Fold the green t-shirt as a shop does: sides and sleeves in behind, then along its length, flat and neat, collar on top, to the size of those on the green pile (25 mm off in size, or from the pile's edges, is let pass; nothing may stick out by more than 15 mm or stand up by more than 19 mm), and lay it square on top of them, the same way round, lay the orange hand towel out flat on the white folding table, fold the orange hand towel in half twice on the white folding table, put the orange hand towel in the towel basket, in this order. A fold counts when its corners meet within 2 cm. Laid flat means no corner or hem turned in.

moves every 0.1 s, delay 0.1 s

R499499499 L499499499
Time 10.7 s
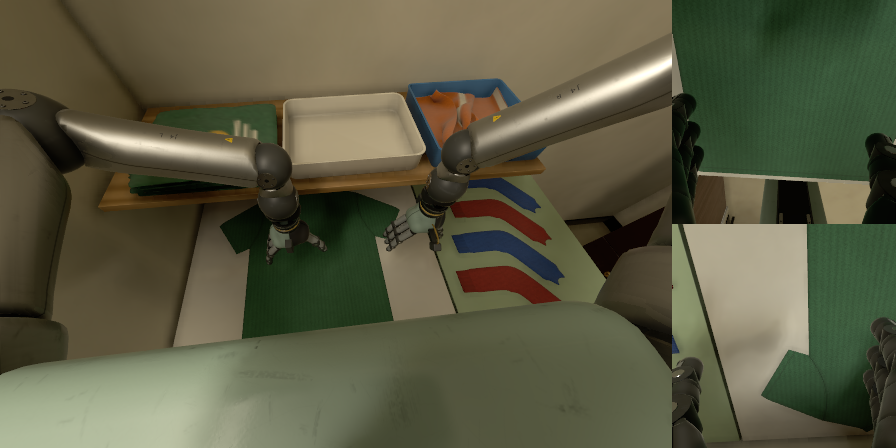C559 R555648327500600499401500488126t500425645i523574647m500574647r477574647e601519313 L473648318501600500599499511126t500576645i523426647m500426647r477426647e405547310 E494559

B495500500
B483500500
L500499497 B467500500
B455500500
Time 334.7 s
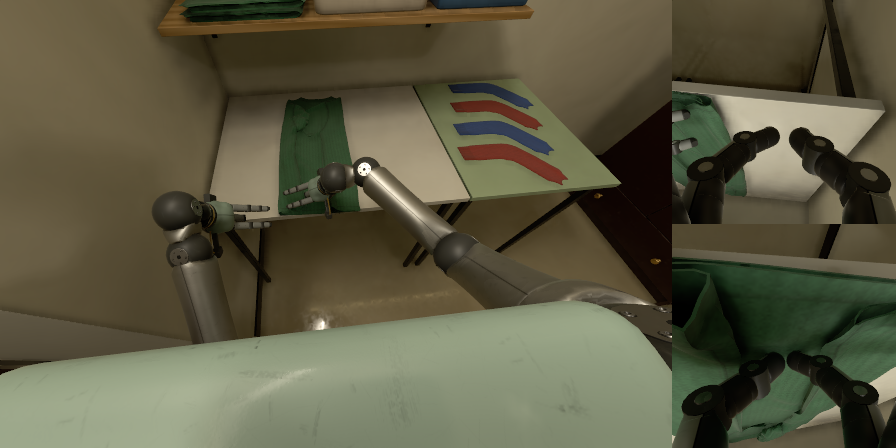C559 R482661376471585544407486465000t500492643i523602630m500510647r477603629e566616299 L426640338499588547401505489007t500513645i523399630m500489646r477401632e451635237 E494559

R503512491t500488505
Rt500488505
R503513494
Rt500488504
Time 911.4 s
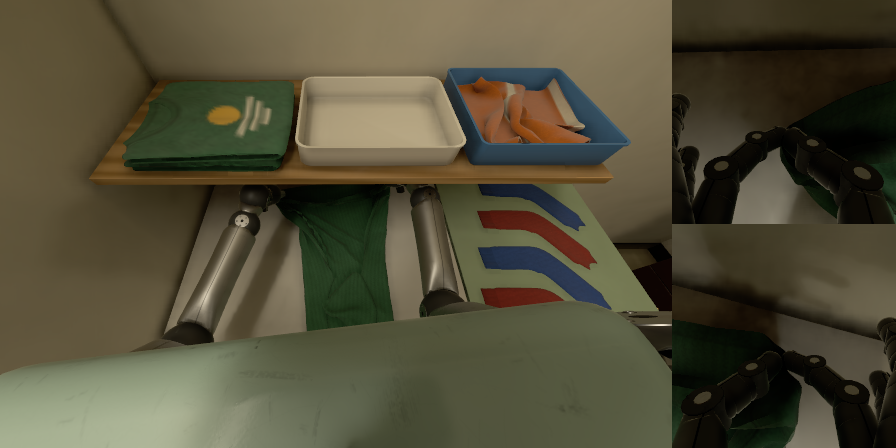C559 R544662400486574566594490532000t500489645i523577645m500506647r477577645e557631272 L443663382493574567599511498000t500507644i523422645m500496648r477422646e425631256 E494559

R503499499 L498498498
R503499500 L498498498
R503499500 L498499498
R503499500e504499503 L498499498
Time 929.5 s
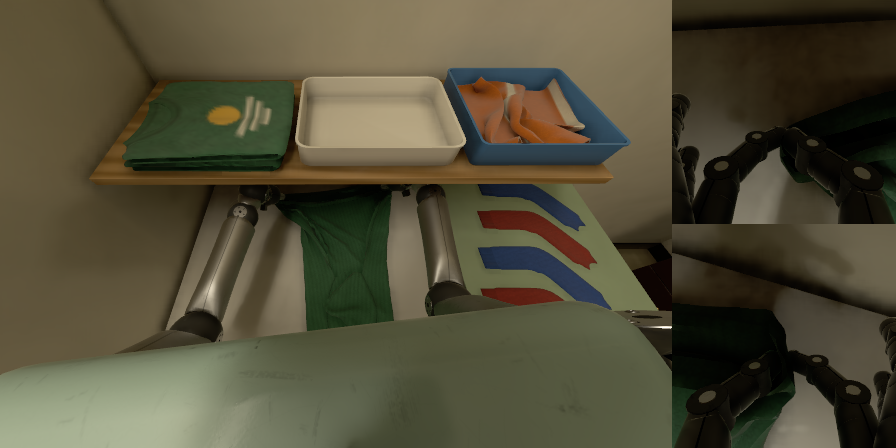C559 R551670398489582556593489534000t500491646i523578645m500507648r477580644e560629276 L441669383494582558599511495000t500507644i523422645m500496648r477422646e428630260 E494559

R500491498505500502500 L499491495504500500500
R500491498504501502500 L499493496504499500500
R501492498504501501500 L499493497504499499500
R500493498504500501500 L499494497504499499500
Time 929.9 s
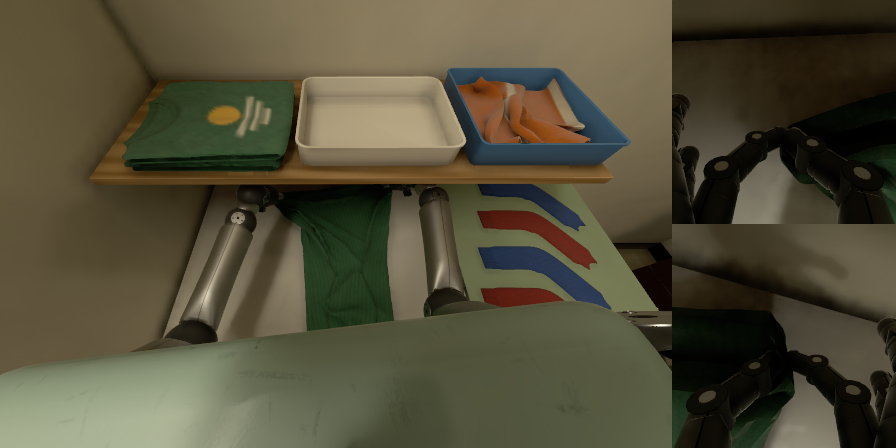C559 R551666397487578561594490533000t500491646i523577645m500507648r477578645e559631273 L441665381494578563599511496000t500507644i523422645m500496648r477422646e426631256 E494559

R500493498504500501500 L500494497504499500500
R500493498503500501500 L500494497503499500500
L499496498502500500500
R500498499
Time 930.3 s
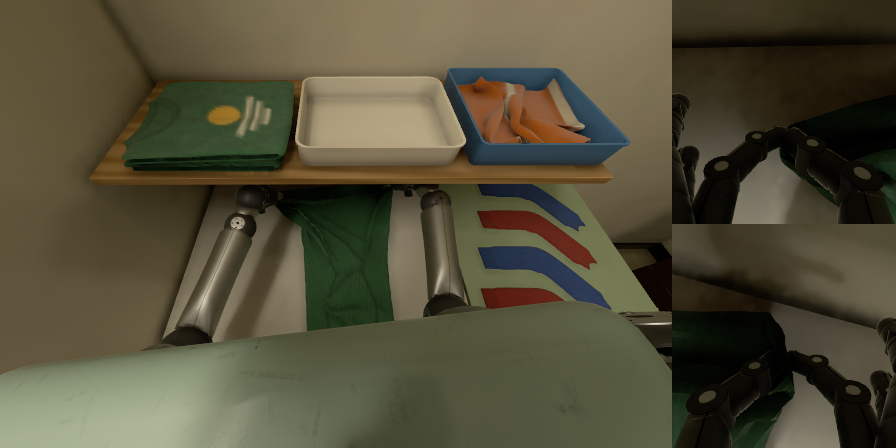C559 R551663397486574565594489532000t500491646i523577645m500507648r477578645e559632270 L441663380494574567599510498000t500507644i523422645m500496648r477422646e425631254 E494559

hold
hold
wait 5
R501502500 L499502500
R502505500 L499505501
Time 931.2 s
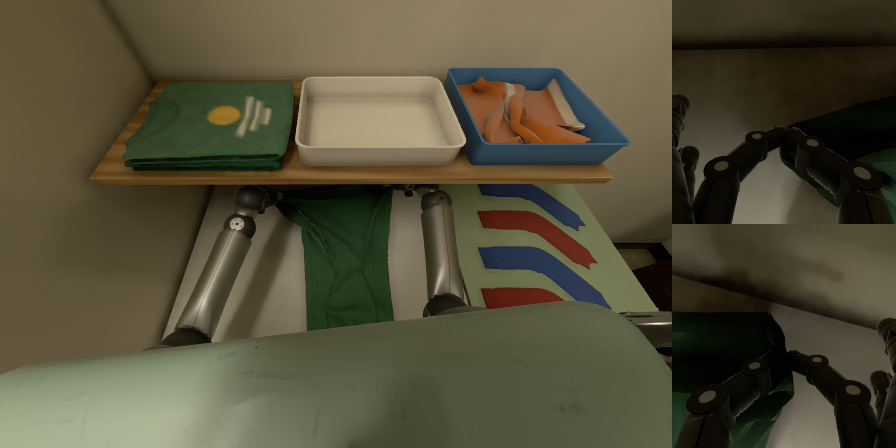C559 R551663397486574566594489532000t500491646i523577645m500507648r477578645e559632270 L441663380494574567599510498000t500507644i523422645m500496648r477422646e425631253 E494559

R503506501 L499506502
R503506501501500501500 L499506502
R502506501 L499506501
R501507500 L499507501
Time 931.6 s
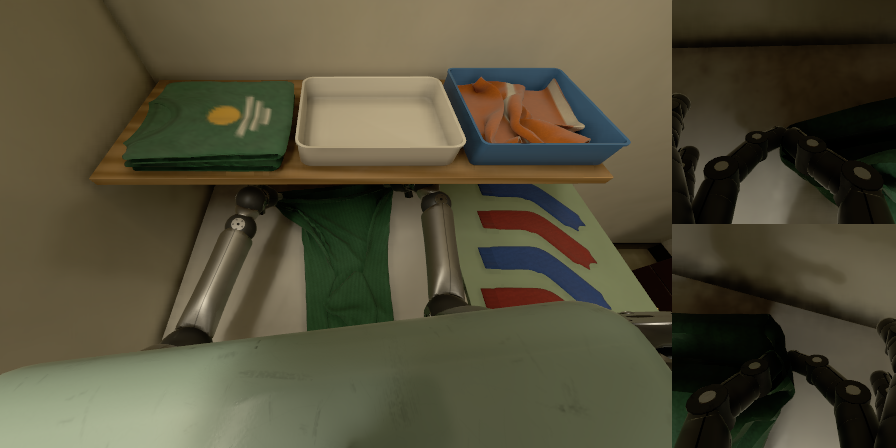C559 R552666398485574566594490532000t500491646i523577645m500507648r477578645e559632270 L440666381494574567599510498000t500507644i523422645m500496648r477422646e425631254 E494559

R501508500 L499508501
R501509500 L499508501
R500509501 L500508501
R499509500e506499502 L501509501
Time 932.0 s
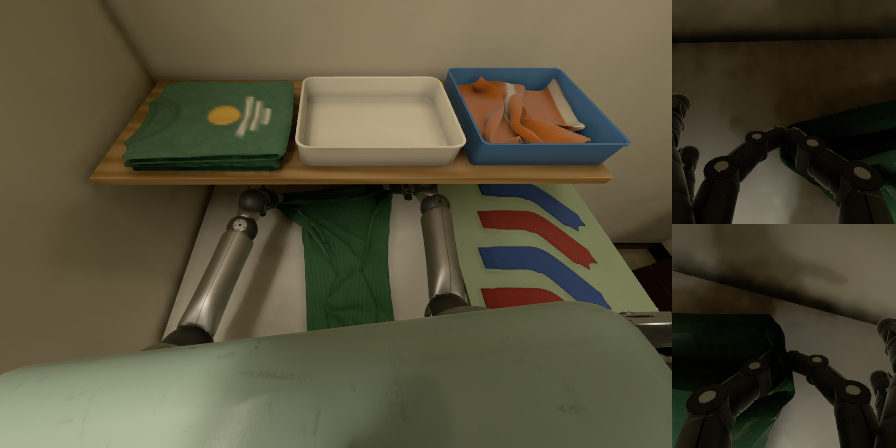C559 R552670398485574566594490532000t500491646i523577645m500507648r477578645e560632270 L440669382494574567599510498000t500507644i523422645m500496648r477422646e425631254 E494559

R499509500 L501510501
R499510500 L500510501
R498509501 L501509502
R497508501499500499500 L502508502499500500500
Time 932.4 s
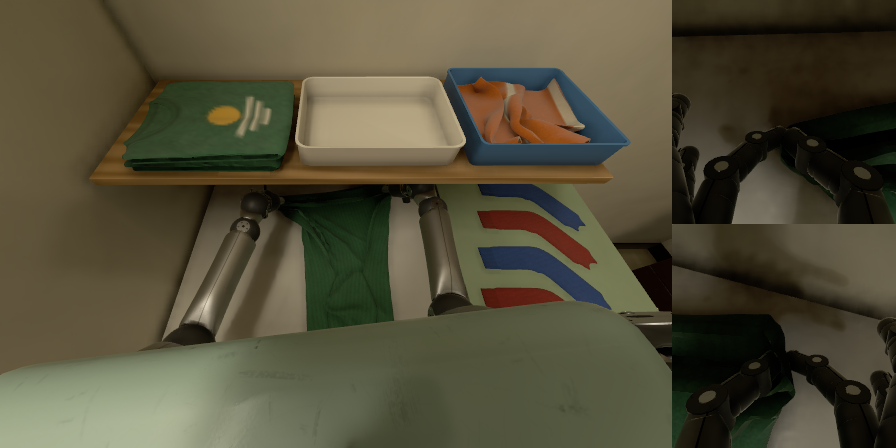C559 R552674399485574566594490532000t500491646i523577645m500507648r477578645e561631271 L440674383494574567599510498000t500507644i523422645m500496648r477422646e426631255 E494559

R495508501 L503508503
R494507502498500499500 L504508503498499500500e501497510
R493505502 L505506504498499500500
R492502503498501500500 L506503504498500500500
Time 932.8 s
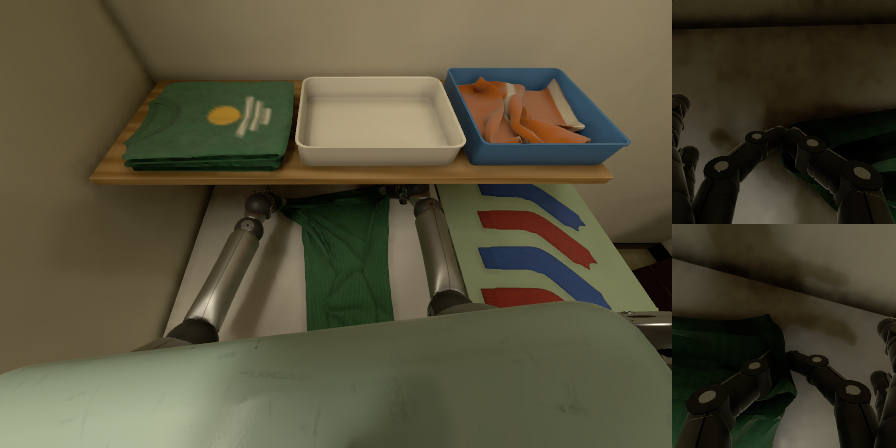C559 R550678400486575564594490532000t500491646i523577645m500507648r477578645e561631272 L441678385494575566599510498000t500507644i523422645m500496648r477422646e427630258 E494559

R492501502498501499500 L507501504497500500500
R493499502497500499500 L506499504497500501500
R493498501497500499500 L506498504497500500500
R493496502498500499500 L506497504497499500500
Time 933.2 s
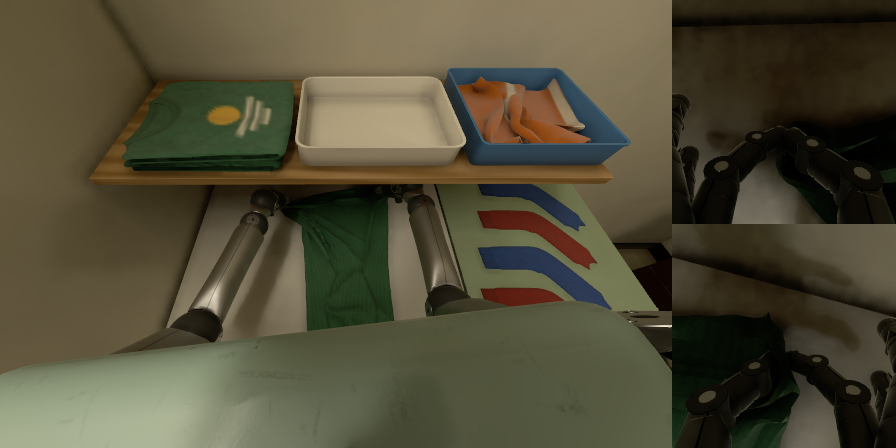C559 R547679401487578561594490532000t500491646i523577645m500507648r477578645e560630276 L444680387493578562599511498000t500507644i523422645m500496648r477422646e429629263 E494559

R492496502497500499500 L506495504497499500500
R492496502 L505496503
R495496501 L503497502499500500500
R499498499499500500500
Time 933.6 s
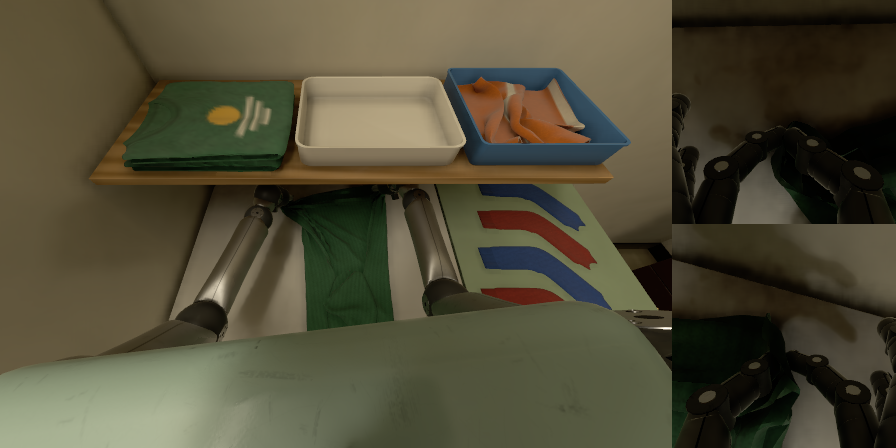C559 R543678402488580559594490532000t500491646i523577645m500507648r477578645e559629278 L447678389493580559599510498000t500507644i523422645m500496648r477422646e431628266 E494559

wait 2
R500499499 L500499499
hold
R502499499 L499499499
R505500498499501499500 L497500499499501500500
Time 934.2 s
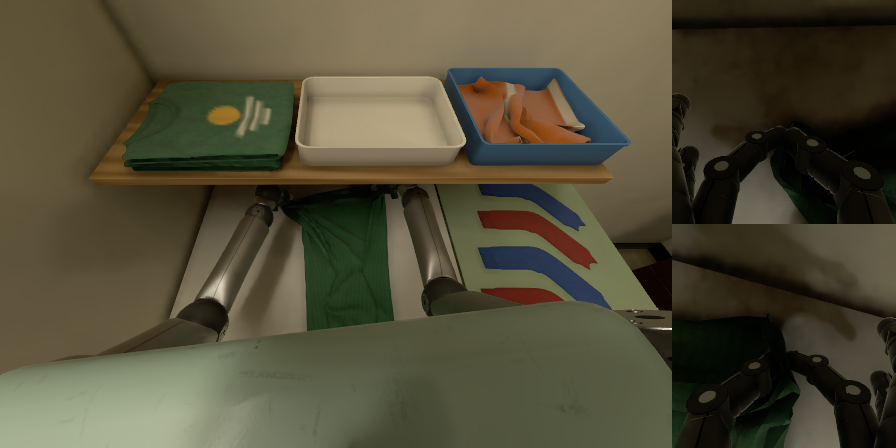C559 R544678402488580558594490533000t500491646i523577645m500507648r477578645e559628278 L447678389493580559599511498000t500507644i523422645m500496648r477422646e431628266 E494559

R507501497498501499500 L496501498498501500500
R507501497498500499500 L496502498497501500500
R508501498497500499500 L495502498497501500500
R508502498497501498500 L495502498497501500500
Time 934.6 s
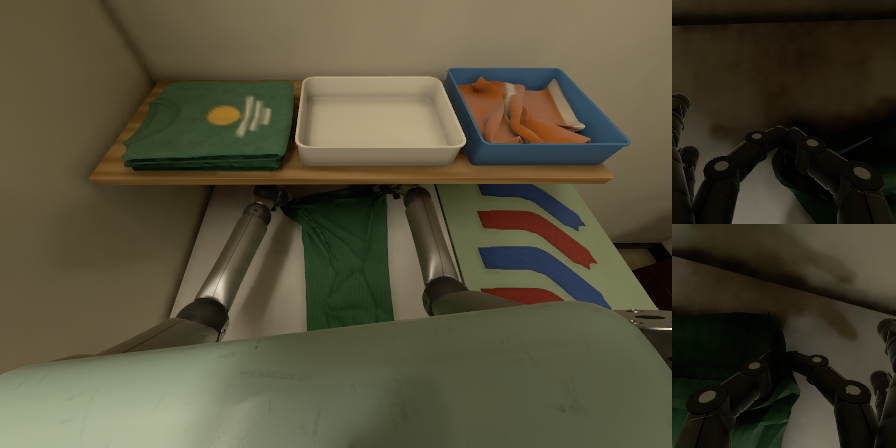C559 R547679401490582556594490532000t500491646i523577645m500507648r477578645e560628279 L445679389493582556599510497000t500507644i523422645m500496648r477422646e431627267 E494559

R506503498497501499500 L496502498497501500500
R505503498497500499500 L496502498498502500500
R505502498496500499500 L497502498498502500500
R504503498496501500500 L497502498498502500500
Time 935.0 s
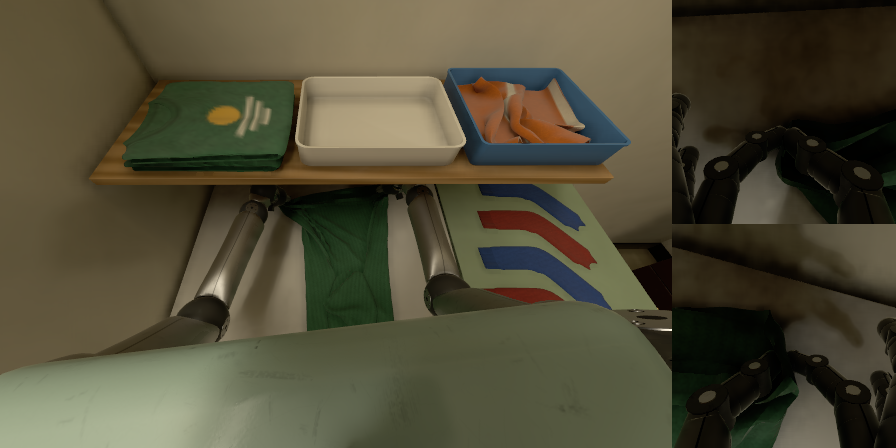C559 R549681401492585552594489532000t500491646i523577645m500507648r477578645e560627281 L443681388495584553599510494000t500507644i523422645m500496648r477422646e432627268 E494559

R503503498497501500500 L498502498498502500500
R502503498497500500500 L498502498498501500500
R501502498 L499500498499501500500
R500501499
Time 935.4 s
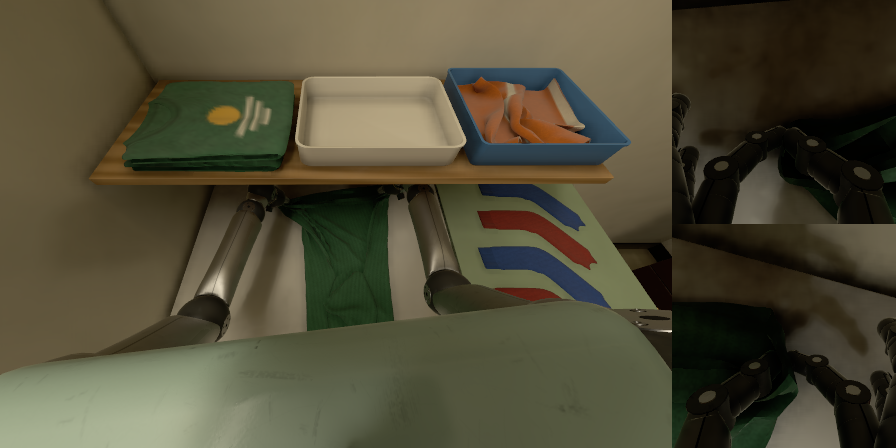C559 R551682400492588548594491532000t500491646i523577645m500507648r477578645e560626283 L443682388496586551599510491000t500507644i523422645m500496648r477422646e432627268 E494559

hold
hold
R501498500
R502498500t500526483i500506497m500462472r500505498
R502499500499500501500t500506494i500516491m500487490r500516491
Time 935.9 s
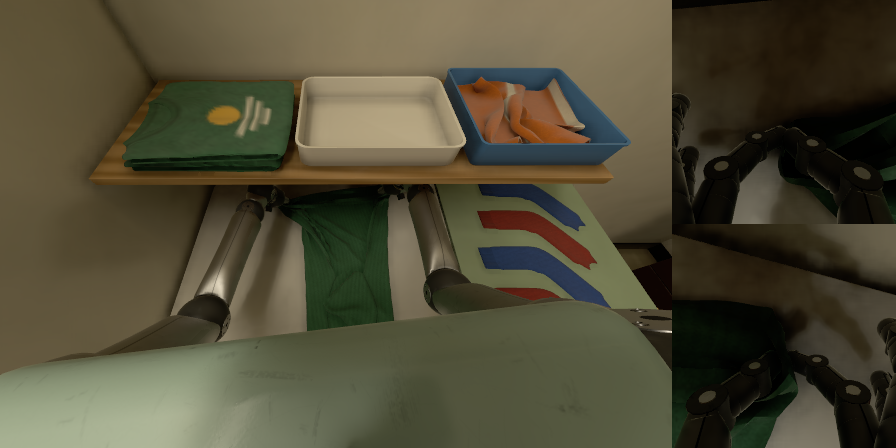C559 R551683400492588548594491532000t500491646i523577645m500507648r477578645e560626283 L443682387496586551599510491000t500507644i523422645m500496648r477422646e432627268 E494559

R502499499t500489498i500520488m500510498
R502499500500500501500t500486499i500518489m500514499r500517489
R502500499500500501500t500485501i500512491m500516501r500512491
R502499499t500491501i500507494m500510501r500509493
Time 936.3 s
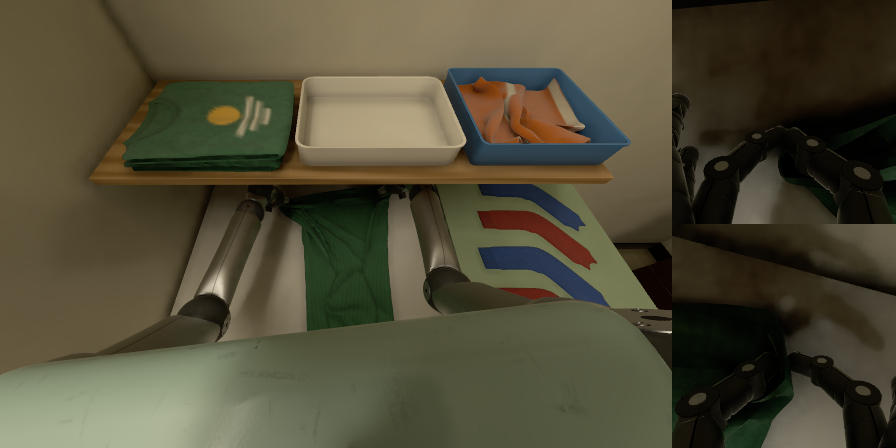C559 R552683401491588547595493532015t500482644i523598633m500516646r477597634e560626283 L443682387496586551599510491000t500507644i523422645m500496648r477422646e432627268 E494559

R502499500500500501500t500497501m500503501
R502499500r500503497
R502499500500500501500
Rr500501499
